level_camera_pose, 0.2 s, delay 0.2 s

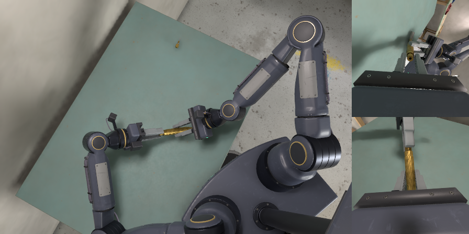R 7 1144 213, -80 56 -19, -23 0 97, 22. L -61 1114 198, 86 46 21, 38 -87 32, 22. Base. Camera 1212, 0 97 22, 100 0 0
R502786303420556481477500597022 L485778300586546521538413532022 B500500500

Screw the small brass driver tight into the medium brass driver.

R502786303420556481477500597000 L485778300587546521538413532030
